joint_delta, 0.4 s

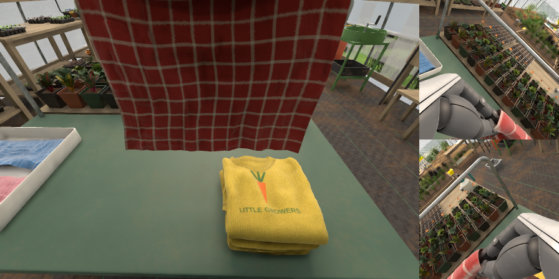R joints 135 47 -53 115 90 -101 153, 460 -152 492, 52 77 -37, 63 -63 -45, 0, tips 14 41 125, 21 48 125, 5 47 124. L joints 133 48 -51 116 89 -104 153, 457 160 491, 53 -76 -37, -62 -65 44, 0, tips 11 -45 124, 22 -47 125, 2 -50 125. Torso joints 189. Base. Head 0 40. Camera 206 0 451, 77 0 -64, 0 -100 0

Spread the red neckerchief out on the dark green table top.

R500500500499500500500501t505534483i497478488m500491495 L499500500499500500499500t507469484i496520490m503511495 B457611502
